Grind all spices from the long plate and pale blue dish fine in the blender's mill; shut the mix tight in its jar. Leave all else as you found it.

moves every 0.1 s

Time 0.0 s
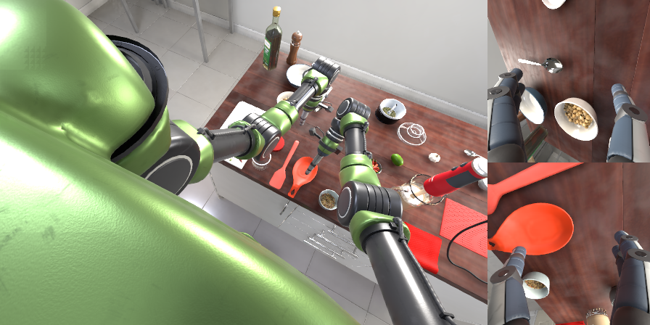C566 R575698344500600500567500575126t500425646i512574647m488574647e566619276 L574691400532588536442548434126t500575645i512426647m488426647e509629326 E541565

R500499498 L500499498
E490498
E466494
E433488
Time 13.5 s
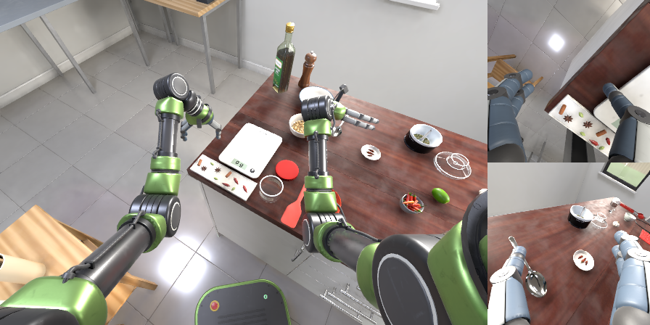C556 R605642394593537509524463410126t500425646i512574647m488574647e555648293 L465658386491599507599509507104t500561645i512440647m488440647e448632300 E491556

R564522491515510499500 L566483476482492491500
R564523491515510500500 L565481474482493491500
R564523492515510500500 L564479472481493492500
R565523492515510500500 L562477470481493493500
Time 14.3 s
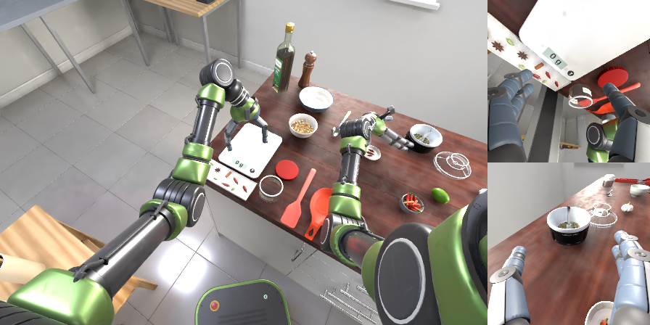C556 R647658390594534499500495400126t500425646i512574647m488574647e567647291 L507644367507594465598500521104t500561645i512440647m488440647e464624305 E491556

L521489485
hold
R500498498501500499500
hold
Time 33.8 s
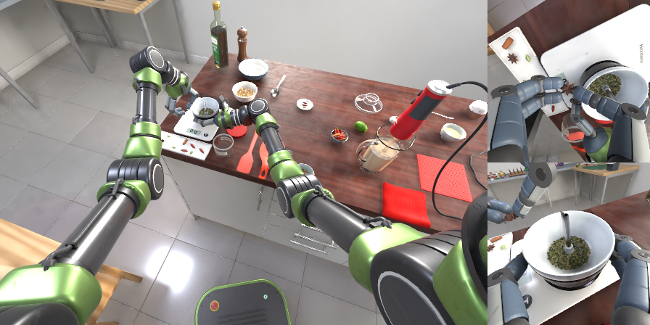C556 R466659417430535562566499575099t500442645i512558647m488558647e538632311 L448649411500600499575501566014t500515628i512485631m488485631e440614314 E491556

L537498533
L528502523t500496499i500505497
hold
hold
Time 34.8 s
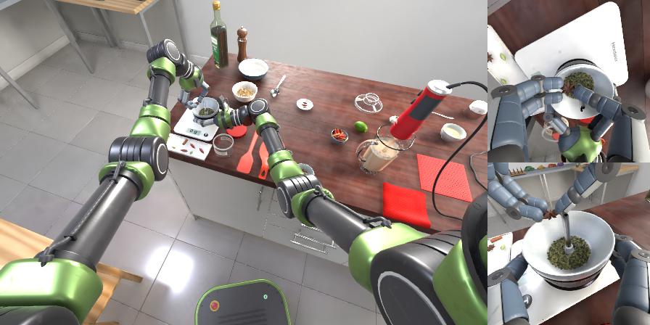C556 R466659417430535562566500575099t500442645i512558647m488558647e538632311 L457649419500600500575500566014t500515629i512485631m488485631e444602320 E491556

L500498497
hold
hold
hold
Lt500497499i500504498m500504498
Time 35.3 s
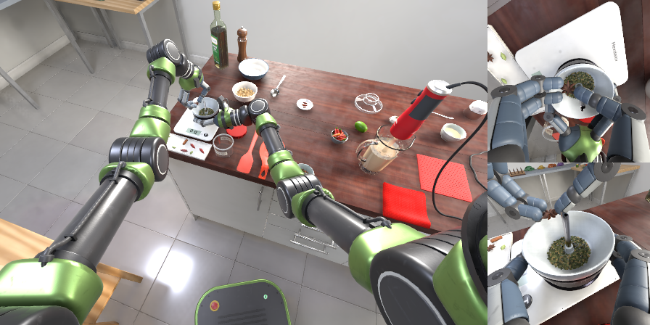C556 R466659417430535562566500575099t500442645i512558647m488558647e538632311 L457649419500600500575500566014t500515629i512485631m488485631e444603320 E491556

Lt500499499i500501499m500501499
L500499498t500501500i500499500m500499500
Lt500502500i500498500m500498500
Lt500504500i500496500m500496500
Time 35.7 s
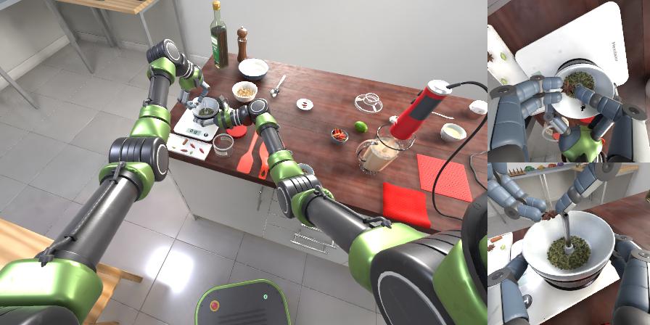C556 R466659417430535562566500575099t500442645i512558647m488558647e538632311 L457649418500600500575500566016t500517629i512484631m488484631e444603320 E491556

Lt500505500i500495500m500495500
hold
Lt500503500
hold
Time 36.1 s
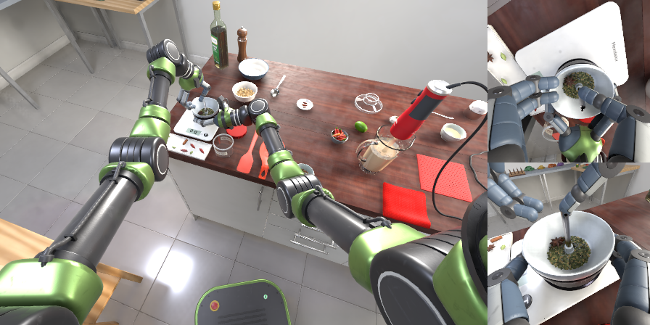C556 R466659417430535562566500575099t500442645i512558647m488558647e538632311 L457649419500600500575500566026t500522629i512479631m488479631e444603320 E491556

hold
hold
hold
L498498496
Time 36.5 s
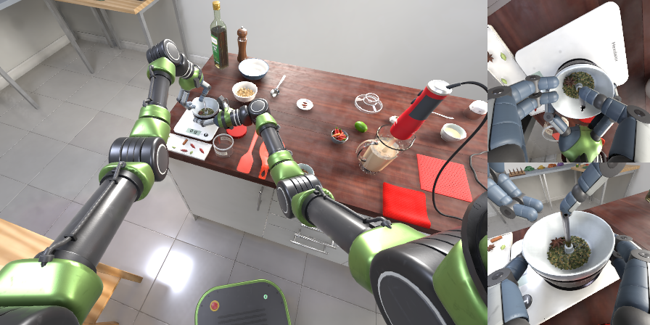C556 R466659417430535562566500575099t500442645i512558647m488558647e538632311 L457649419500600500575500566026t500522629i512479631m488479631e444603320 E491556

L486494485
L474489472
L467481462498499502500
L467477456497498503500
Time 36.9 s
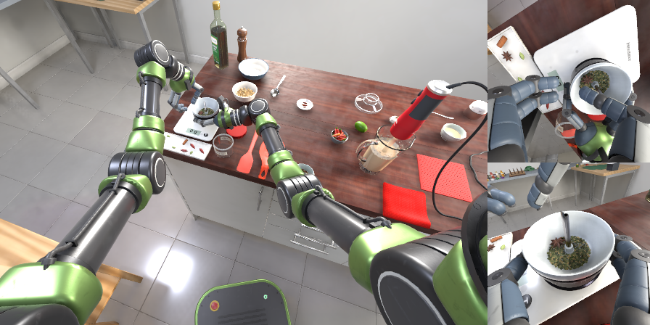C556 R466659417430535562566500575099t500442645i512558647m488558647e538632311 L449645411499600499575501566026t500522629i512479631m488479631e441611316 E491556

L470483453496496504500
L474496452495496504500
L477513453495495504500
L480527455495496504500
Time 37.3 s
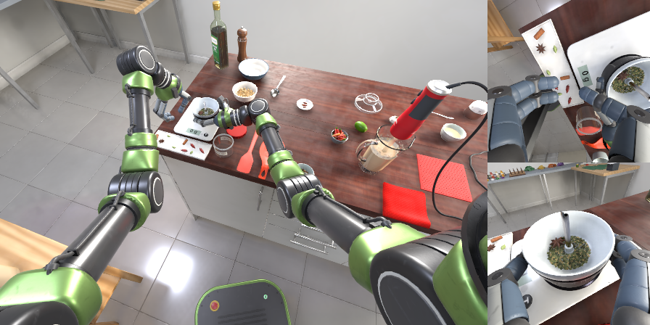C556 R466659417430535562566500575099t500442645i512558647m488558647e538632312 L440645396495600495571507570026t500522629i512479631m488479631e438621309 E491556

L483539458496496504500
L486545463496497503500
L489547469497497503500
L492544477497498502500
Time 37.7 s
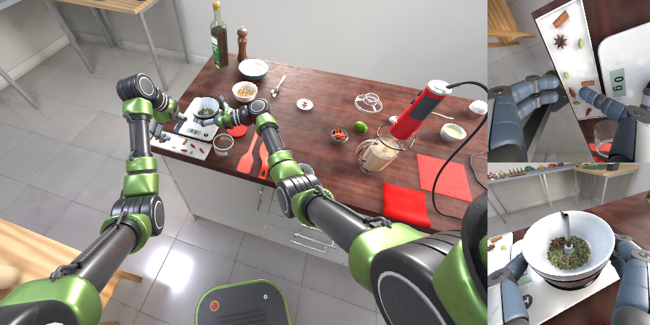C556 R466659417430535562566499575099t500442645i512558647m488558647e538632312 L435659385491599491569512572026t500522629i512479631m488479631e438632298 E491556

L496532486
L498517493
hold
hold
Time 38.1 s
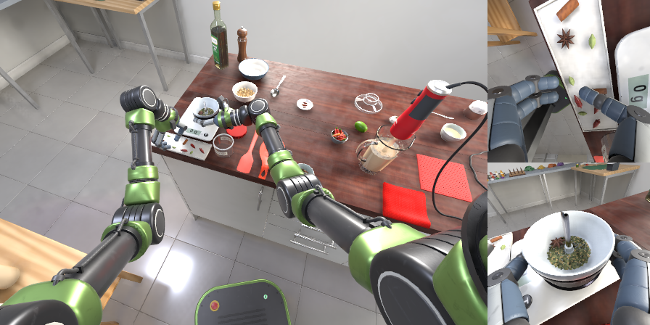C556 R466659417430535562566500575099t500442645i512558647m488558647e538632312 L434666382491599489568514572026t500522629i512479631m488479631e438636294 E491556

hold
hold
L498506500501505500500t500499501i500502500m500502500
L496513500501509500500t500495501i500505500m500505500
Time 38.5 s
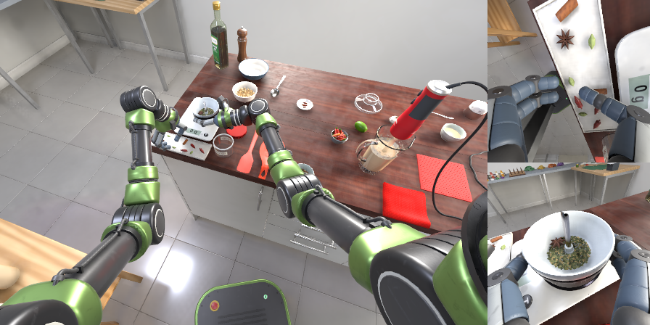C556 R466659417430535562566499575099t500442645i512558647m488558647e538632312 L434666383490599490570514570025t500522630i512480631m488480631e438636294 E491556

L496517500501509500500t500495500i500505500m500505500
L497516500500506500500t500497500i500502500m500502500
Lt500497498i500502499m500502499
L499505499t500499500i500501500m500501500
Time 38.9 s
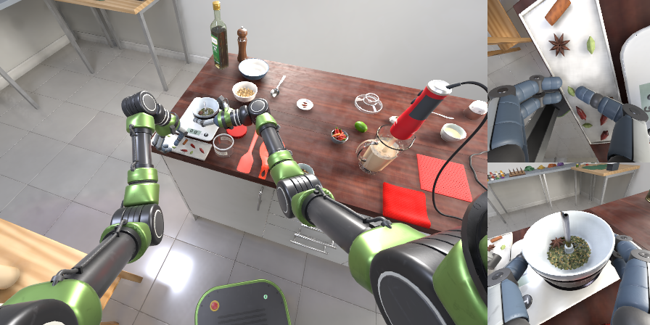C556 R466659417430535562566499575099t500442645i512558647m488558647e538632312 L433671383490599491574514566018t500518629i512483631m488483631e437636293 E491556

Lt500498499i500502499m500502499
Lt500496499i500503499m500503499
Lt500495497i500504498m500504498
Lt500496498i500503499m500503499
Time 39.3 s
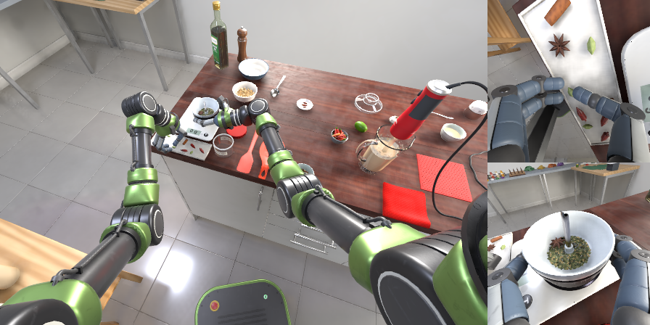C556 R466659417430535562566499575099t500442645i512558647m488558647e538632312 L433672383490599491574514565009t500513627i512486629m488487629e437636293 E491556

Lt500502502i500499501m500499501
L501499499
hold
Rt500530499m500478500
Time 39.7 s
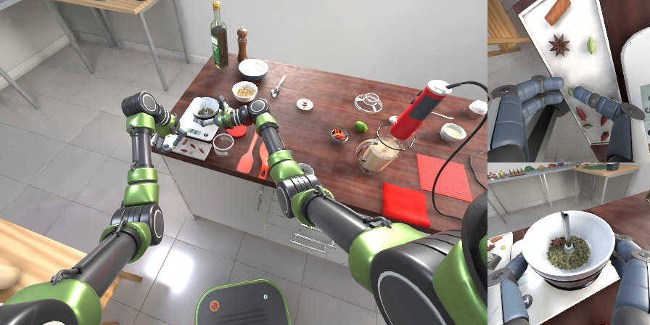C556 R466659417430535562566499575099t500442645i512558647m488558647e538632312 L433672383490599491574514565012t500514629i512485630m488486630e437636293 E491556

Lt500503501
hold
hold
Lt500503501
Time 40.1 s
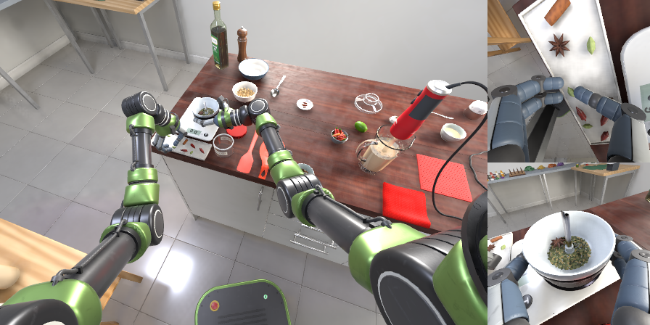C556 R466659417430535562566499575099t500443645i512559646m488559646e538632312 L433671383490599491574514565013t500515629i512485630m488485630e437636293 E491556

hold
hold
Lt500498501i500504500m500504500
Lt500496501i500505500m500505500
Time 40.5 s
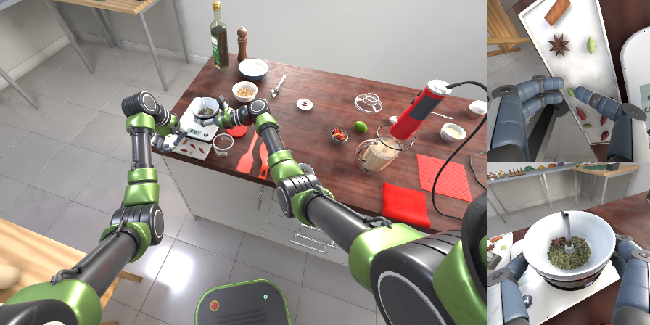C556 R466659417430535562566499575099t500443645i512559646m488559646e538632312 L433671383490599491574514565013t500516629i512486630m488486631e437636293 E491556

Lm500505500
L500501499t500495500i500505500m500505500
Lt500495500i500505500m500505500
L500500499t500495500i500505500m500505500
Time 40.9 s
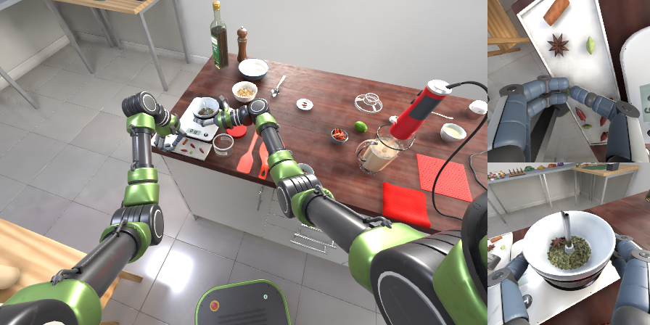C556 R466659417430535562566499575099t500443645i512559646m488559646e538632312 L433672383490599491574514565000t500509629i512492631m488492631e437636293 E491556

Lt500498501i500504500m500501500
Lt500500499i500500499m500501499
L500502499t500498498i500500499m500503498
hold
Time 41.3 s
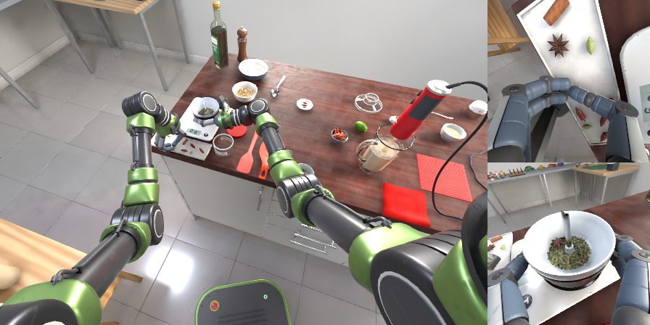C556 R466659417430535562566500575099t500443645i512559646m488559646e538632312 L433672383490599491574514565000t500508629i512494630m488492630e437636294 E491556

Lt500497498i500502499m500504498
hold
hold
hold
